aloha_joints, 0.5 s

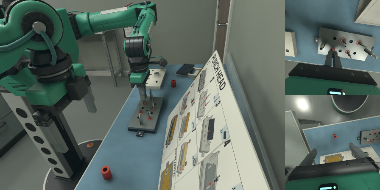R joints 102 70 -84 120 102 -103 51, 467 -351 213, 0 0 -100, 0 100 0, 110. L joints 93 19 -98 105 91 -82 85, 505 -8 59, 0 0 -100, -1 -100 0, 6. Torso joints 604. Base. Camera 708 -582 454, -29 79 -54, 96 26 -13
[1.615, 0.323, -1.711, 1.825, 1.581, -1.434, 1.489, 0.06, 1.781, 1.218, -1.471, 2.087, 1.786, -1.790, 0.892, 1.00, 0.604, 0.000, 0.000, 0.000]

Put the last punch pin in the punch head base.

[1.600, 0.320, -1.719, 1.819, 1.565, -1.424, 1.488, 0.00, 1.781, 1.219, -1.471, 2.087, 1.785, -1.789, 0.891, 1.00, 0.604, 0.000, 0.000, 0.000]
